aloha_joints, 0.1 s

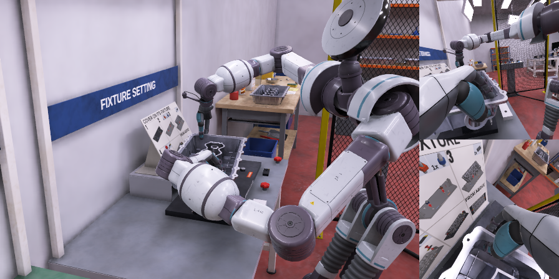R joints 26 100 -22 114 80 -87 134, 481 -612 258, 11 30 -95, -33 -89 -32, 8, tips 22 45 152, 34 75 154, 9 70 154. L joints 70 24 -59 91 124 -86 -46, 508 -86 263, -61 -19 -77, 29 85 -44, 15, tips 21 -38 153, 34 -74 154, 9 -71 154. Torso joints 522. Base. Camera 792 1209 832, -18 -94 -30, -98 18 1
[1.220, 0.420, -1.026, 1.591, 2.169, -1.506, -0.798, 0.12, 0.021, -0.038, 0.153, 0.034, -0.074, 0.154, 0.009, -0.071, 0.154, 0.456, 1.740, -0.392, 1.989, 1.397, -1.512, 2.331, 0.06, 0.022, 0.045, 0.152, 0.034, 0.075, 0.154, 0.009, 0.070, 0.154, 0.522, 0.000, 0.000, 0.000]

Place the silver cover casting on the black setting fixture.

[1.224, 0.423, -1.027, 1.594, 2.167, -1.504, -0.791, 0.00, 0.026, -0.066, 0.143, 0.032, -0.063, 0.150, 0.008, -0.061, 0.149, 0.452, 1.739, -0.382, 1.998, 1.383, -1.525, 2.332, 0.00, 0.019, 0.066, 0.144, 0.031, 0.060, 0.149, 0.008, 0.059, 0.148, 0.522, -0.008, -0.033, -0.028]
